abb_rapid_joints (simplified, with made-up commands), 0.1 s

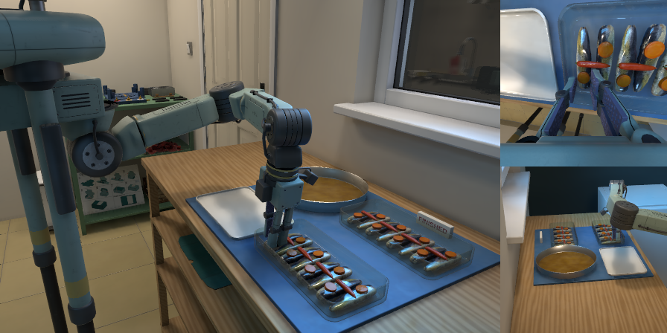R joints 11 104 85 106 -107 -100 76, 436 -392 47, 4 17 -99, -25 -95 -17, 24. Torso joints 618. Base. Camera -75 -880 451, 63 70 -34, 74 -67 0
MoveAbsJ [10.6,103.8,85.1,106.5,-106.8,-100.3,76.5], v10, fine, tool0;
g_MoveTo 24.1;
Set_torso [618.2];
Set_base [0.0,0.0,0.0];

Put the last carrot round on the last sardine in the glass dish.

MoveAbsJ [10.8,104.1,84.5,106.1,-107.3,-100.9,76.5], v30, fine, tool0;
g_MoveTo 34.9;
Set_base [-0.2,0.1,0.0];
